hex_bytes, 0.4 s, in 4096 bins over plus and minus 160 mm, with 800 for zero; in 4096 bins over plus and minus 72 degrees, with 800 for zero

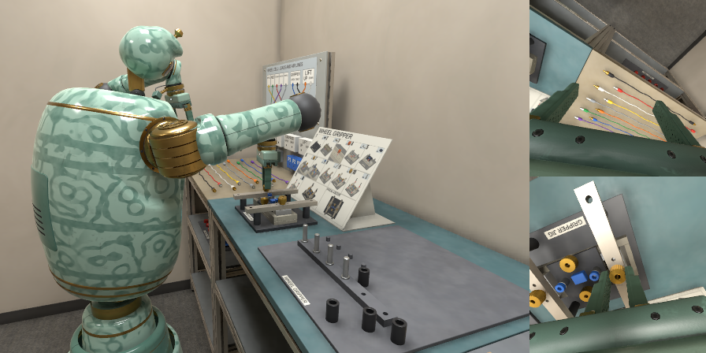R 7 295 1100, 0 100 0, -23 0 97, 22. L -305 115 1269, 16 98 13, -65 0 76, 110. Base. Camera 388, 0 24 97, 100 0 0

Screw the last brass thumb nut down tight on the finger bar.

7FA8057FB804805C51FF4800800800800800800000800800800
